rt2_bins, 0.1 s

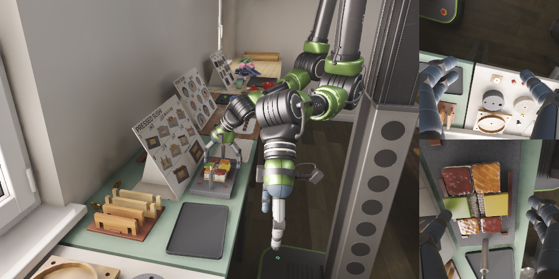R 409 54 870, 0 0 -100, -100 -2 0, 111, tips 0 -65 145, 12 63 147, -12 63 147. L 196 541 1011, 0 0 -100, -16 99 0, 92, tips 0 55 145, 12 -54 147, -12 -54 146. Base. Camera 198 1061 1428, 23 -88 -41, -97 -25 0

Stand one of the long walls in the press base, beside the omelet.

0 130 128 127 128 128 128 30 128 128 128 128 128 128 128 128 128 128 128 128 128 128 128 69 128 128 128 128 128 128 128 128 128 128 128 128
